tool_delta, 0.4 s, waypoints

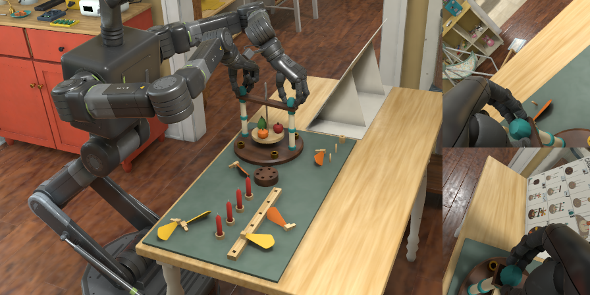R 4 758 1598, 0 100 0, 69 1 72, 23, tips 15 27 125, 24 65 126, 7 65 125, -10 40 66, -21 39 60. L 146 759 1495, 1 100 0, -83 0 56, 22, tips 15 -27 124, 24 -64 126, 6 -65 126, -10 -40 66, -21 -39 59. Base. Camera 955, -4 52 86, 100 8 0

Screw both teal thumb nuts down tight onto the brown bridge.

R501501500499500504483t501512496i499495498m500495498r500500497l501500497 L499501500500501504483t501489497i499506498m500506498r500500497l500500497 B500500500
